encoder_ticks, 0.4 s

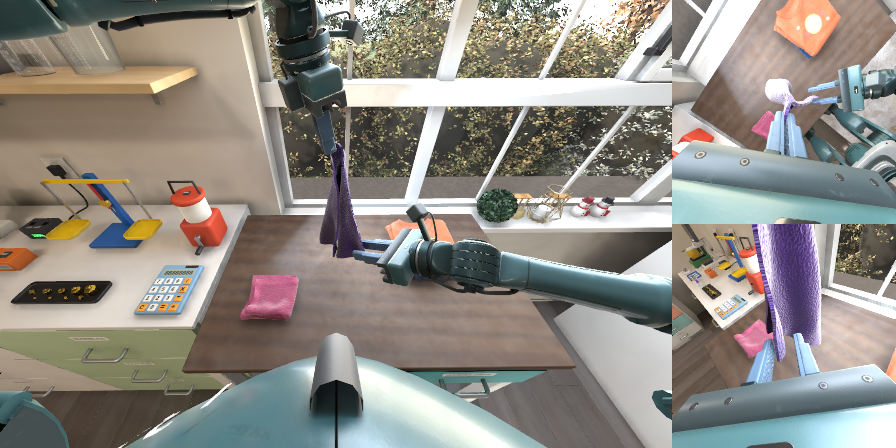R joints 58 59 -81 130 -147 30 38, 428 -60 1005, 53 71 -47, 80 -60 0, 28. L joints 124 17 -104 80 -58 80 -5, 494 15 1212, 12 -19 -97, -90 -44 -2, 3. Torso joints 446. Base. Head 0 43. Camera 112 0 1379, 73 0 -68, 0 -100 0
2707,2715,1130,3527,378,2386,2476,28,3463,2245,862,2955,1393,2961,1995,3,446,0,0,2048,2049,2539

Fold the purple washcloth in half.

2711,2713,1129,3522,384,2383,2472,9,3463,2245,861,2956,1393,2961,1996,1,446,0,0,2048,2049,2539
